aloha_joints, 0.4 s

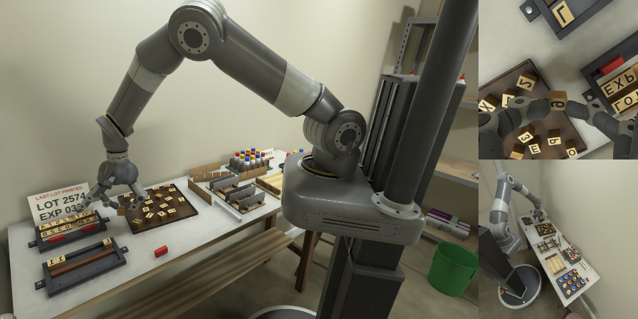R joints -24 53 -31 93 26 49 -50, 669 18 68, 6 1 -100, 98 21 6, 18, tips 0 -22 158, 30 117 164, 0 19 160, -30 121 161. Torso joints 860. Base. Camera 186 667 571, 15 -91 -39, -98 -18 6
[-0.415, 0.924, -0.543, 1.621, 0.452, 0.848, -0.879, 0.12, 0.000, -0.022, 0.158, 0.030, 0.117, 0.164, 0.000, 0.019, 0.160, -0.030, 0.121, 0.161, 0.860, 0.000, 0.000, 0.000]

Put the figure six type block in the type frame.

[-0.360, 0.908, -0.365, 1.539, 0.260, 0.866, -1.377, 0.10, 0.000, -0.022, 0.157, 0.030, 0.120, 0.161, 0.000, 0.017, 0.160, -0.030, 0.121, 0.161, 0.860, 0.000, 0.000, 0.000]
